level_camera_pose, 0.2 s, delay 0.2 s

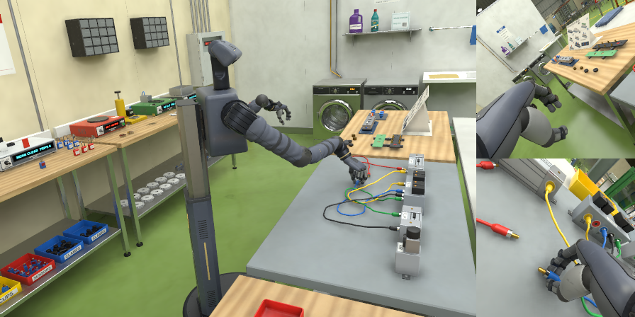R 531 763 1717, 1 100 -1, 85 -1 -53, 10, tips 15 33 124, 24 57 125, 6 58 125, -10 40 62, -21 39 56. L 234 535 2154, 28 94 22, -67 35 -66, 33, tips 15 -23 124, 23 -71 125, 6 -70 126, -10 -40 66, -21 -39 59. Base. Camera 778, -3 33 94, 100 8 0
R633691679501600499585499447010t500500500i500500500m500500500r500500500l500500500 L559634789528594522433535434033t500500500i500500500m500500500r500500500l500500500 B500500500

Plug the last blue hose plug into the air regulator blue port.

R618685683508600504585495447000t503527489i497486494m499487494r500500496l500501497 L559634789528594522433535434032l500500499
